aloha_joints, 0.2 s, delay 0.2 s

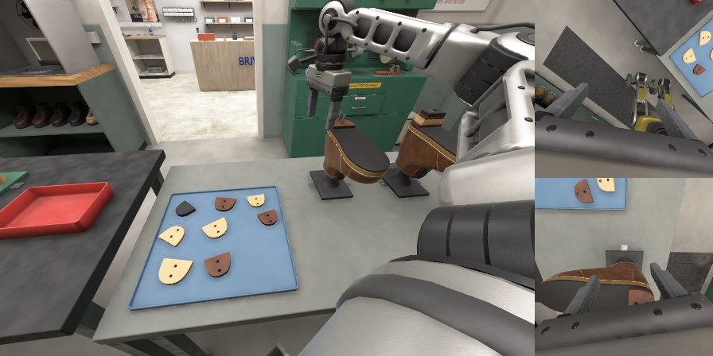R joints 133 71 -122 82 -79 101 -64, 422 -477 1036, 0 -1 -100, 96 -30 0, 82. L joints 1 131 29 101 138 -105 28, 313 323 1198, 0 0 -100, 0 -100 0, 110. Torso joints 364. Base. Head -38 40. Camera 107 -52 1247, 61 -47 -64, -61 -79 0
[0.016, 2.285, 0.509, 1.759, 2.402, -1.827, 0.490, 1.00, 2.315, 1.240, -2.121, 1.435, -1.377, 1.763, -1.122, 0.75, 0.364, 0.000, 0.000, 0.000, -0.658, 0.695]

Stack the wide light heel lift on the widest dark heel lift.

[0.016, 2.285, 0.509, 1.759, 2.402, -1.826, 0.489, 1.00, 2.206, 1.173, -2.066, 1.652, -1.328, 1.648, -1.246, 0.75, 0.364, 0.000, 0.000, 0.000, -0.657, 0.694]
